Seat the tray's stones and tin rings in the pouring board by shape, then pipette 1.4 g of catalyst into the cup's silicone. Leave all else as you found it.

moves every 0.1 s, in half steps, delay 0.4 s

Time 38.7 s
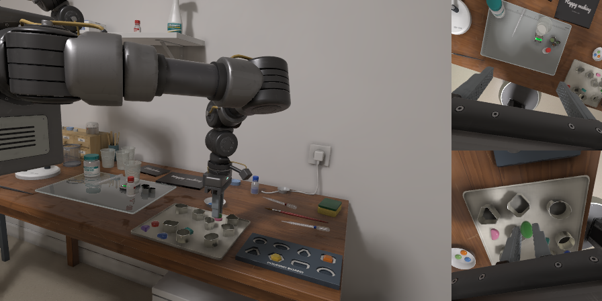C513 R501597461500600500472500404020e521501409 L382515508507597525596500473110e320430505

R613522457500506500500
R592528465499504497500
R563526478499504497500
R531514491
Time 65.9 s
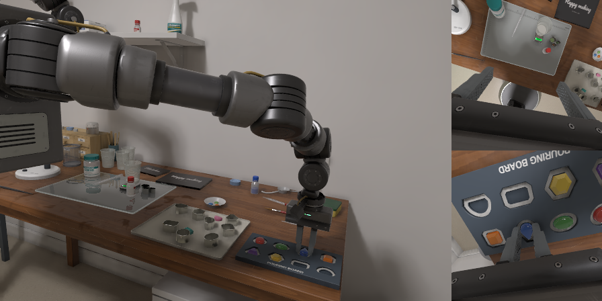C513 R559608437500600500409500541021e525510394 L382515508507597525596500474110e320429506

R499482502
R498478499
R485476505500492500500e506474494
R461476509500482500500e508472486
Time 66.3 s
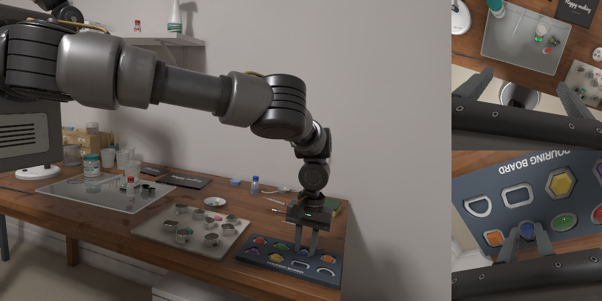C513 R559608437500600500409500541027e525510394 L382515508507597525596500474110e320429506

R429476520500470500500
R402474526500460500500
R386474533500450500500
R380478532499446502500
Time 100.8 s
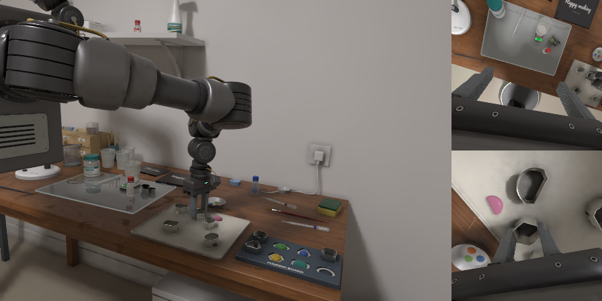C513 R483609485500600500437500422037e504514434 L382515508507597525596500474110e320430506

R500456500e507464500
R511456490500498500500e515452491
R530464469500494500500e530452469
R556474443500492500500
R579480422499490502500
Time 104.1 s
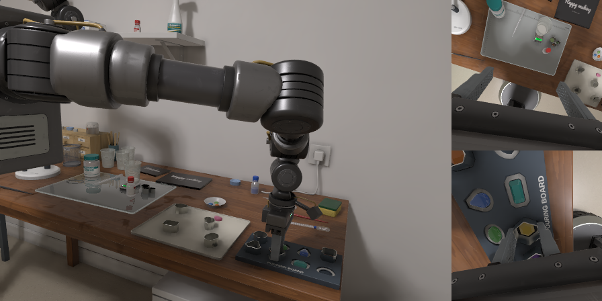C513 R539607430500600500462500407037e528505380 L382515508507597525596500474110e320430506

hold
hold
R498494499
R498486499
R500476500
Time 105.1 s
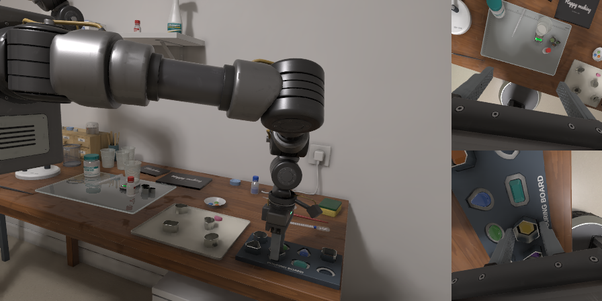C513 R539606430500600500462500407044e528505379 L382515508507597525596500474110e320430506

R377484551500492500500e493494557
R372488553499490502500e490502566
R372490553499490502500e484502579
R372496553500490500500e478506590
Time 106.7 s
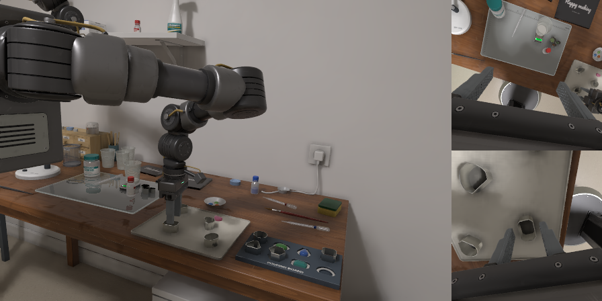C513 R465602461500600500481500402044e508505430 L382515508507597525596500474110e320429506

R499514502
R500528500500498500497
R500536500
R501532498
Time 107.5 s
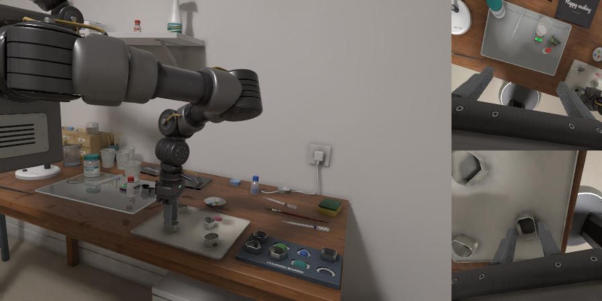C513 R465607462500600500482500402038e508510430 L382515508507597525596500474110e320429506

hold
R501500498500500500497
hold
hold
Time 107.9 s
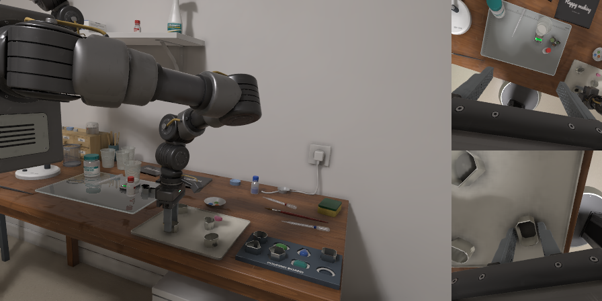C513 R465609462500600500482500402038e508510430 L382515508507597525596500474110e320429506

R500500500500500500497
hold
R500500500500500500497
hold
R498500499500500500497
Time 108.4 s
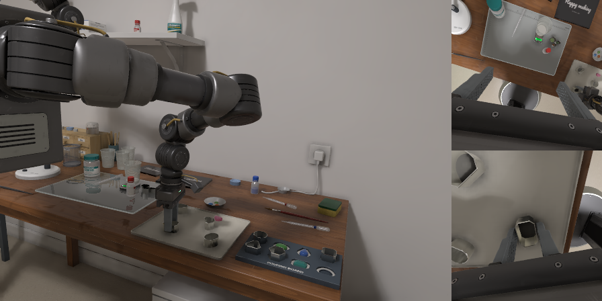C513 R465609462500600500482500402032e508510430 L382515508507597525596500474110e320429506

hold
hold
R500492500
R500480500
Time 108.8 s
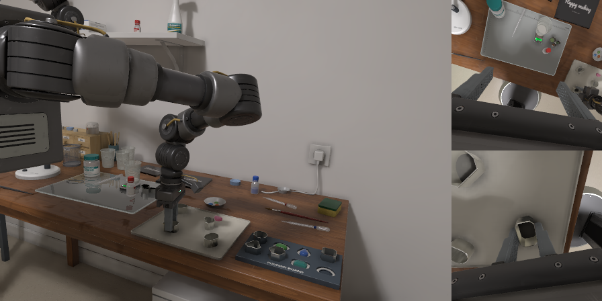C513 R465609462500600500482500402028e508511430 L382515508507597525596500474110e320429506

R500466500
R500456500
R516456493
R544466482500502500500
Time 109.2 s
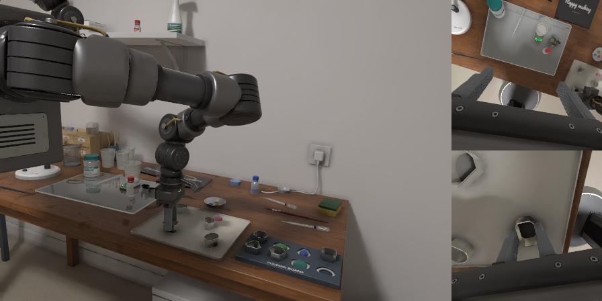C513 R465608461500600500482500402028e508510430 L382515508507597525596500474110e320429506

R579476466500506500500
R610480455500508500500e558470409
R626482448500508500500
R631484447500508500500
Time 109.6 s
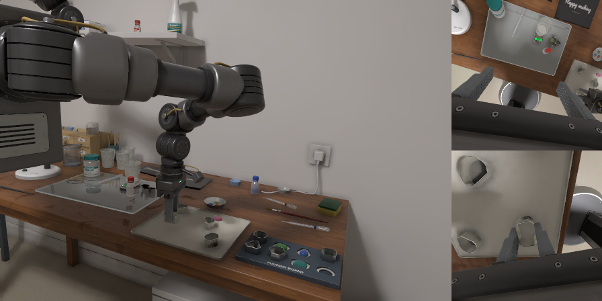C513 R466600461500600500482500402028e509505429 L382515508507597525596500474110e320429506

R630488446500508500500
R631492447498508499500
R630498446498508499500e528488409
R632502445500510500500e523490413
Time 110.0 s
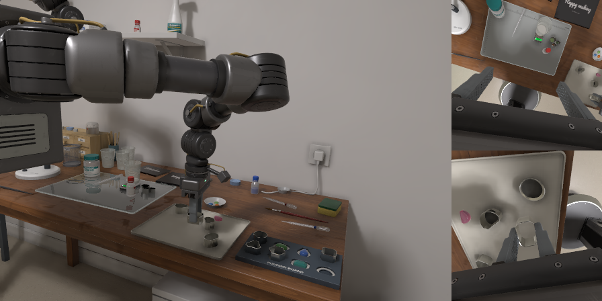C513 R489596451500600500476500403028e522499408 L382515508507597525596500473110e320430506

R631504447500510500500e515494425
R632506445500510500500e512500435
R631510447501508498500e506504448
R631514447501508498500e505508461
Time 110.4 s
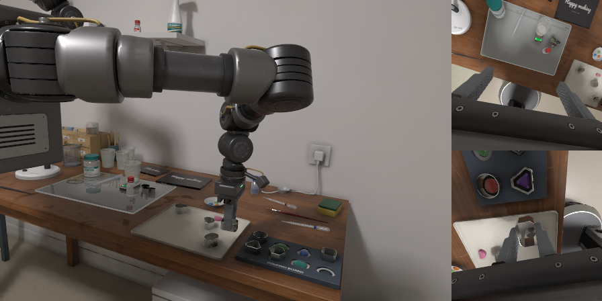C513 R514596441500600500471500404028e527497389 L382515508507597525596500474110e320430506

R621516452501506498500e502508478
R600516460498506499500
R568512474
R532506487
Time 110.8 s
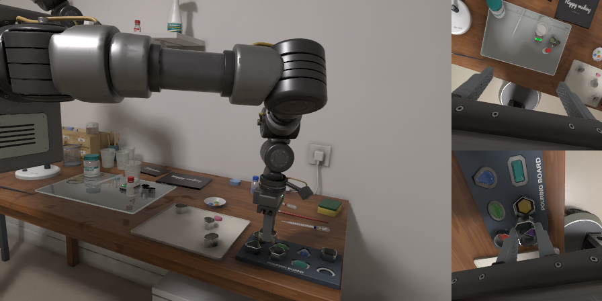C513 R536597432500600500466500406028e528497380 L382515508507597525596500474110e320429506

R508502495501502498500
hold
R500498500
R500502500
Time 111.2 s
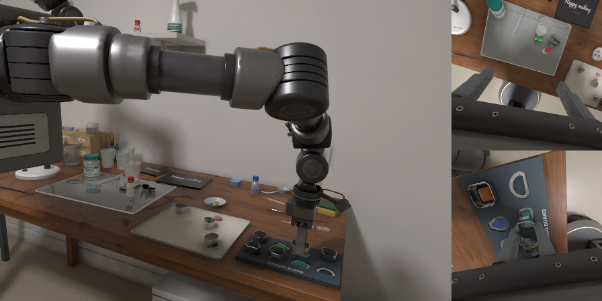C513 R554600425499600500463499407028e528499378 L382515508507597525596500474110e320429506

R500516500
R498532499
R498534499
R501530498
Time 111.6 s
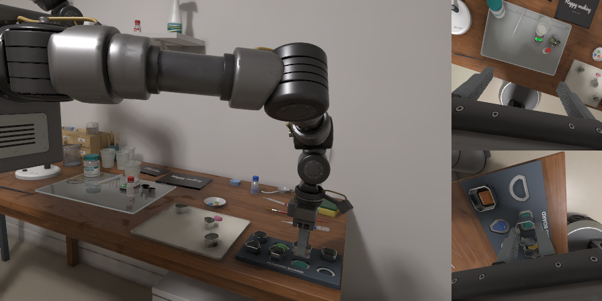C513 R554600424500600500462500407028e528499377 L382515508507597525596500474110e320429506

R500520500
R500516500
hold
hold
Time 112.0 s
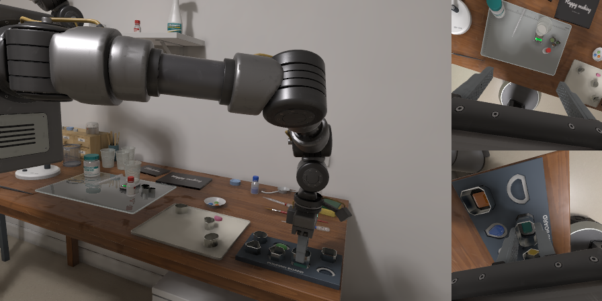C513 R553606424500600500462500407028e528503379 L382515508507597525596500474110e320429506

hold
R500500500500500500513
hold
hold
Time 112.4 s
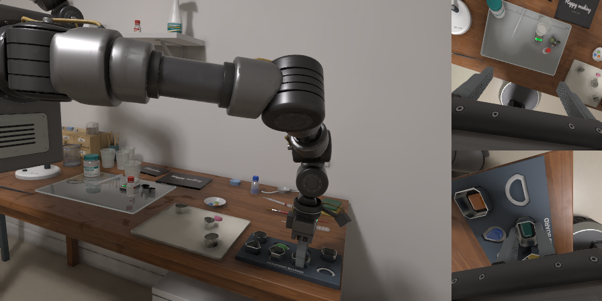C513 R553608424500600500462500407028e528504379 L382515508507597525596500474110e320429506

hold
hold
R500492500
R500482500
R500472500
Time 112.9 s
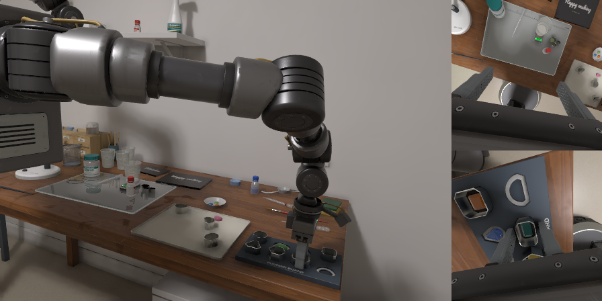C513 R553608424500600500462500407041e528504379 L382515508507597525596500474110e320429506

R494468501500498500500
R473470509500486500500
R446474519500472500500
R416480530500458500500
R394480538500448500500e499478513 Le500500500
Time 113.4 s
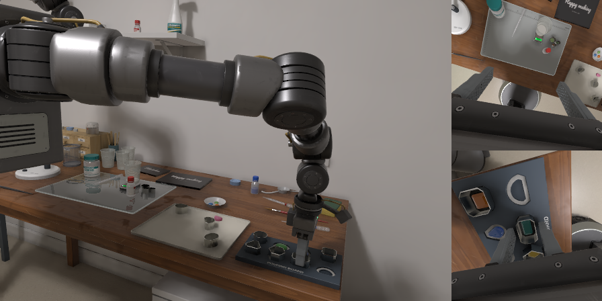C513 R553604424500600500462500407041e528502378 L382515508507597525596500474110e320429506

R381484542500436500500
R378490542500426500500
R379498541499420502500
R380504543499420502500
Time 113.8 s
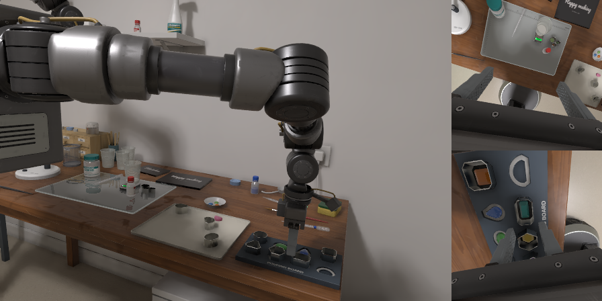C513 R543600428500600500481500402041e528498378 L382515508507597525596500474110e320429506

R381512544499428502500e488500577
R382518543500438500500e481508585
R404520535500452500500e480508575
R426518525500464500500
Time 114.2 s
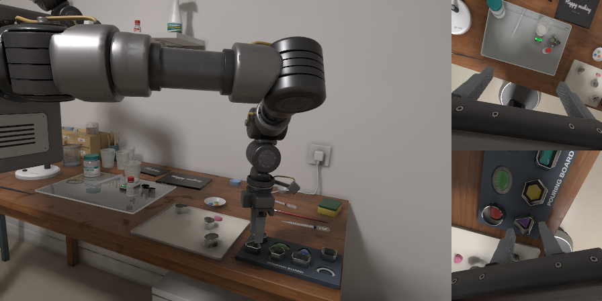C513 R520598436500600500529500404041e528497386 L382515508507597525596500474110e320429506

R458510514500478500500
hold
hold
hold
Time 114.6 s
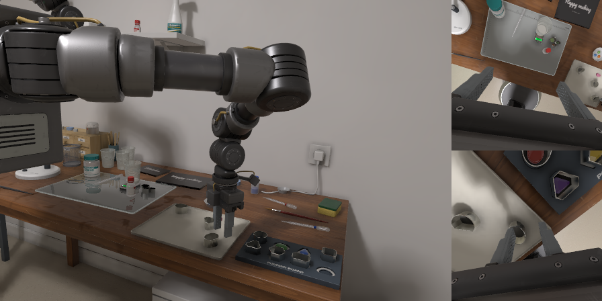C513 R500601444501600500563499422041e524498401 L382515508507597525596500474110e320429506

hold
R500516500
R500530500499498502500
R500538500
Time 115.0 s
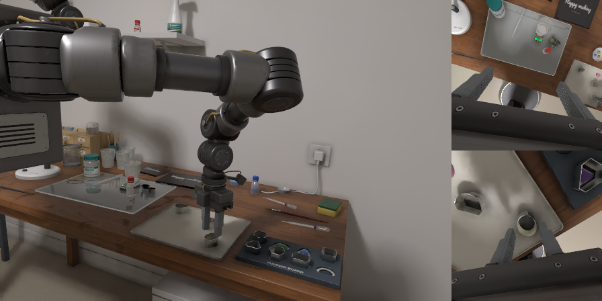C513 R496602445501600500568499427041e523499403 L382515508507597525596500474110e320429506

R500530500
R500518500
hold
hold
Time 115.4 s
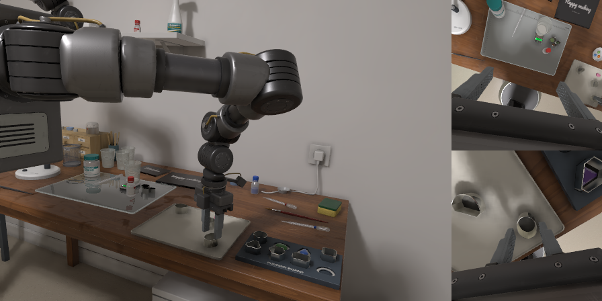C513 R496605445500600500568500427041e523500403 L382515508507597525596500474110e320429506

hold
R501500498501500498497
hold
hold
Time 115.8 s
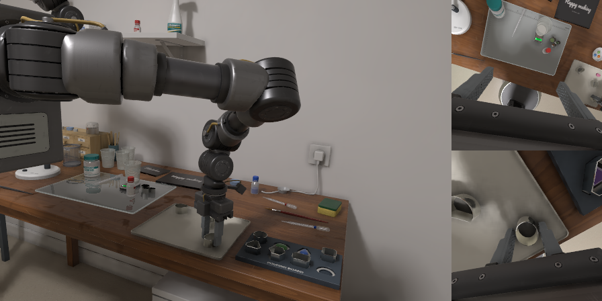C513 R496609445500600499569500427041e523503404 L382515508507597525596500474110e320429506

R498500499500500500497
hold
R500500500499500502497
hold
R500500500500500500497
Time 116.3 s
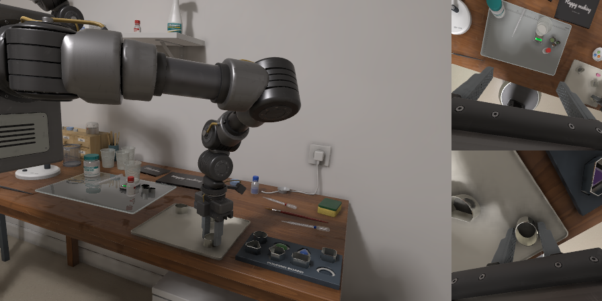C513 R496609445501600500569500427035e523503404 L382515508507597525596500474110e320429506

hold
hold
R500492500
R500480500
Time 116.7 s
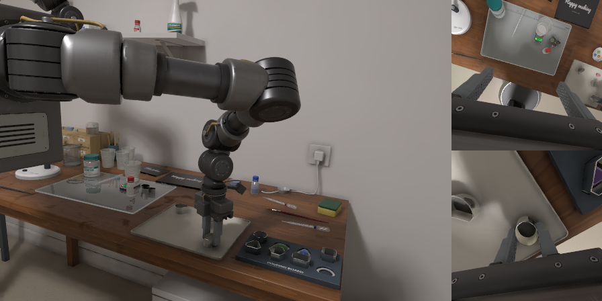C513 R496609445500600499569500427033e523503404 L382515508507597525596500474110e320429506

R500466500
R499456502
R513454501500510500500
R538462500500526500500
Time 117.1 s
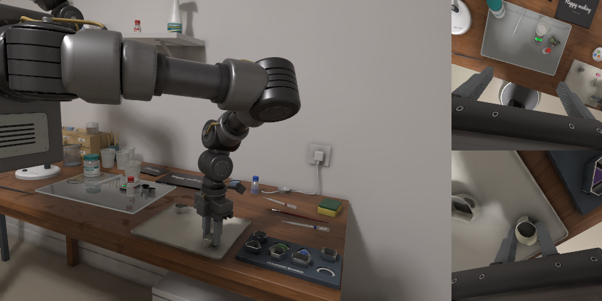C513 R496608445500600500569500427033e523502403 L382515508507597525596500474110e320429506

R574470498500548500500
R603476497500566500500e515482453
R620480499500580500500e512486458
R626490497500590500500e508496467
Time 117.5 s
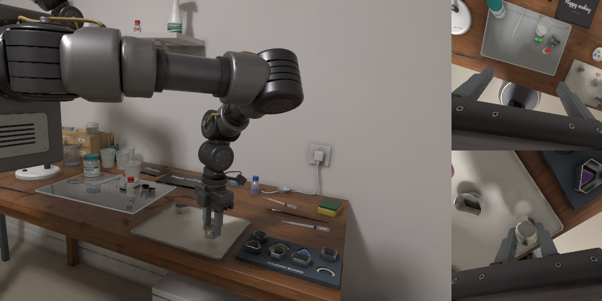C513 R496601445500600500568500427033e524499402 L382515508507597525596500474110e320429506

R628500498500592500500
R626512497500588500500
R614518497500574500500
R593522498501558498500
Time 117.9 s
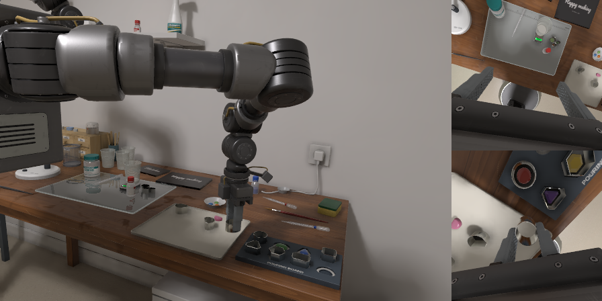C513 R513596445500600500535500406033e526495394 L382515508507597525596500474110e320429506

R561516500499538497500
R531510500499520497500
hold
hold
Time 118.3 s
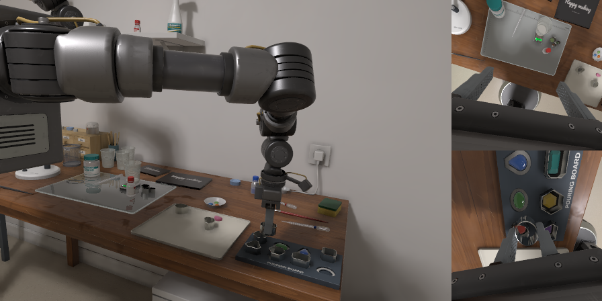C513 R539598444499600500474500403033e526499392 L382515508507597525596500474110e320430506

hold
R498516499
R497530501500498500500
R497538501
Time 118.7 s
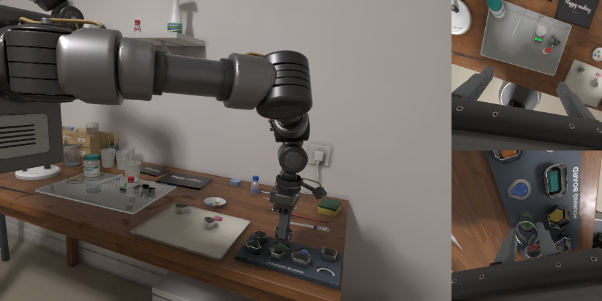C513 R545600444500600500462500408033e526501394 L382515508507597525596500474110e320430506

R499530502
R498522499
R500514500
hold
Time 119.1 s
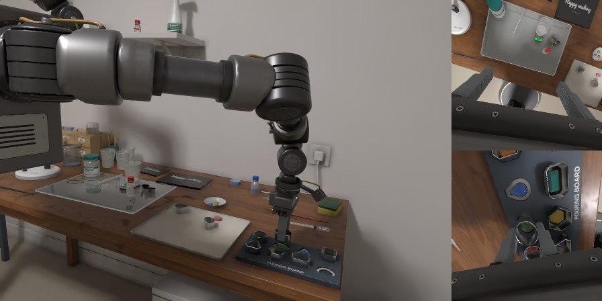C513 R545603444500600500462500407033e526502394 L382515508507597525596500474110e320430506

hold
hold
R500500500500500500508
hold
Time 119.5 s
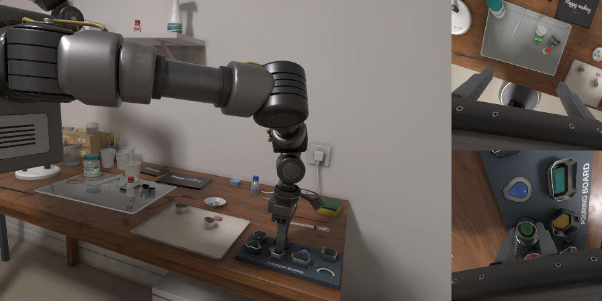C513 R545607444500600500463500407033e525505395 L382515508507597525596500474110e320430506

hold
hold
hold
R498492499
R498482499
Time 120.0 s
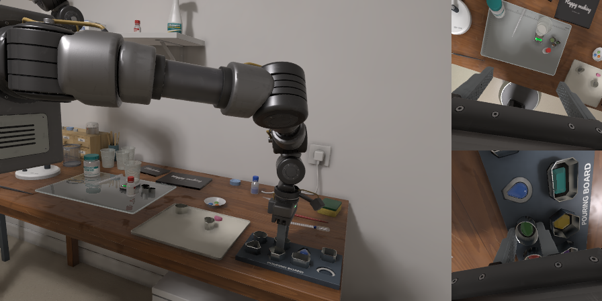C513 R545608444500600500463500407041e525505396 L382515508507597525596500474110e320430506

R500472500
R496468502
R473472517500496500500
R447478533500492500500e497482520
R415482554500488500500e491486537
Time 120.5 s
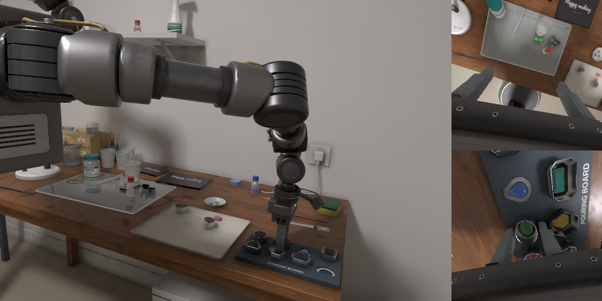C513 R544606444500600500463500407041e526504395 L382515508507597525596500474110e320430506

R397482568500486500500e485486554
R382486573499482502500
R382488573499482502500
R383492572500480500500
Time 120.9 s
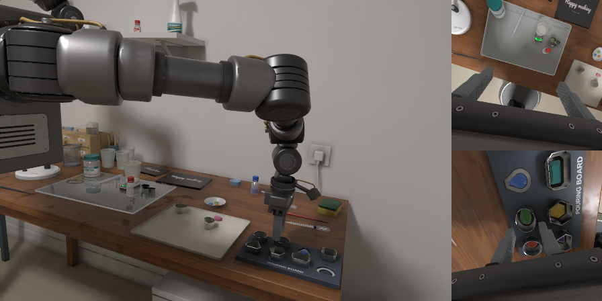C513 R538601448500600500466500406041e525501397 L382515508507597525596500474110e320430506

R385496573500480500500
R382500573500480500500e454504587
R384502574500482500500e446500589
R384504574500482500500
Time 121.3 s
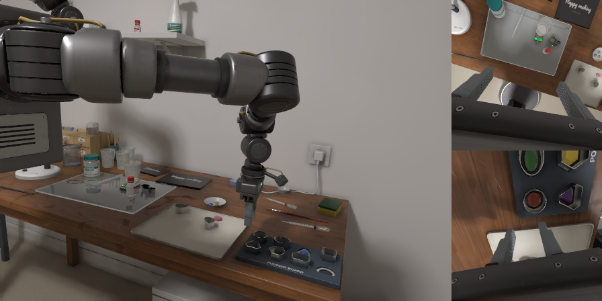C513 R517598462500600500476500403041e521500410 L382515508507597525596500474110e320429506

R384508574500482500500
R382514573502482501500
R386516571502484501500
R404516561500486500500
